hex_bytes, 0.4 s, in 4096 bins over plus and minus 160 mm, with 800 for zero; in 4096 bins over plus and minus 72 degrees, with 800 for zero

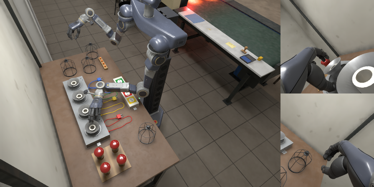R -488 840 1221, -27 94 -21, -75 -34 -57, 20, tips 15 29 124, 24 65 126, 7 64 125, -10 40 66, -21 39 59. L -249 1017 582, -1 69 -72, 9 72 69, 73, tips 16 0 124, 23 -88 126, 6 -89 125, -10 -40 66, -22 -39 59. Base. Camera 1117, 5 78 62, 100 -6 0

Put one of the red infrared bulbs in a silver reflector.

800800800800800800C8A80080080080080080080080080080080080080080080072D49887E6FD8778764737F27BE80C800800800800800800800800800800800800800800800
